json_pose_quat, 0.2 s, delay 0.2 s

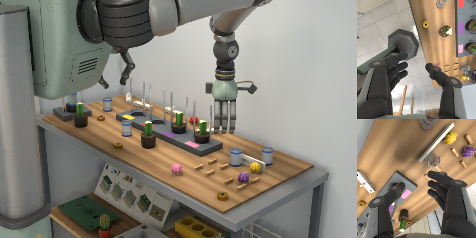R 553 -204 959, -4 -3 -100, -82 -57 5, 49, tips 0 -34 145, 23 32 147, 0 33 147, -23 32 147. L 338 48 1109, -3 2 -100, 83 -56 -3, 38, tips 0 29 145, 23 -27 146, 0 -27 146, -23 -27 146. Base. Camera -799 -980 1578, 76 53 -36, 57 -82 1
{"right": {"position": [0.553, -0.204, 0.959], "rotation": [0.022, 0.885, -0.464, -0.012], "gripper": 0.049, "thumb": [0.000, -0.034, 0.145], "index": [0.023, 0.032, 0.147], "middle": [0.000, 0.033, 0.147], "ring": [-0.023, 0.032, 0.147]}, "left": {"position": [0.338, 0.048, 1.109], "rotation": [0.014, -0.883, -0.468, 0.008], "gripper": 0.038, "thumb": [0.000, 0.029, 0.145], "index": [0.023, -0.027, 0.146], "middle": [0.000, -0.027, 0.146], "ring": [-0.023, -0.027, 0.146]}, "base": [0.000, 0.000, 0.000]}

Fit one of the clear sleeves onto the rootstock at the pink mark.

{"right": {"position": [0.534, -0.261, 0.938], "rotation": [0.018, 0.961, -0.277, -0.006]}, "left": {"position": [0.337, 0.047, 1.109]}, "base": [0.000, 0.000, -0.001]}
